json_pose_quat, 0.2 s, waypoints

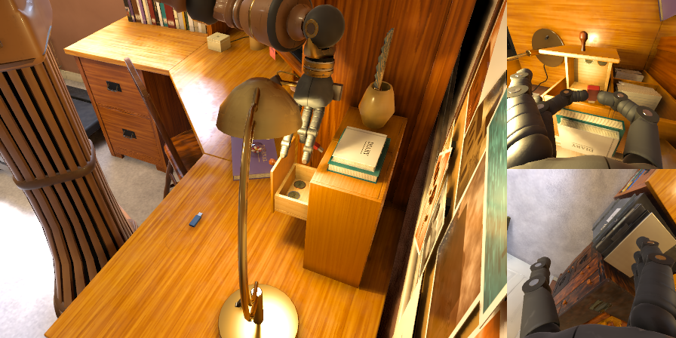R 699 -237 355, 0 0 -100, 0 100 0, 126, tips 0 -75 145, 23 74 147, 0 74 147, -23 74 147. L 497 674 316, 15 -14 -98, -69 69 -20, 12, tips 0 17 129, 23 -89 139, 0 -12 131, -23 -86 141. Camera 1078 364 816, -71 22 -67, 33 94 -4
{"right": {"position": [0.699, -0.237, 0.355], "rotation": [0.000, 0.000, -1.000, 0.000], "gripper": 0.126, "thumb": [0.000, -0.075, 0.145], "index": [0.023, 0.074, 0.147], "middle": [0.000, 0.074, 0.147], "ring": [-0.023, 0.074, 0.147]}, "left": {"position": [0.497, 0.674, 0.316], "rotation": [0.040, -0.381, 0.919, -0.094], "gripper": 0.012, "thumb": [0.000, 0.017, 0.129], "index": [0.023, -0.089, 0.139], "middle": [0.000, -0.012, 0.131], "ring": [-0.023, -0.086, 0.141]}}

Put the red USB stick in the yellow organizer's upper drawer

{"right": {"position": [0.699, -0.237, 0.354]}, "left": {"position": [0.507, 0.664, 0.289], "rotation": [0.040, -0.381, 0.919, -0.093], "gripper": 0.000, "thumb": [0.000, 0.014, 0.127], "index": [0.023, -0.088, 0.139], "middle": [0.000, -0.007, 0.128], "ring": [-0.023, -0.087, 0.141]}}
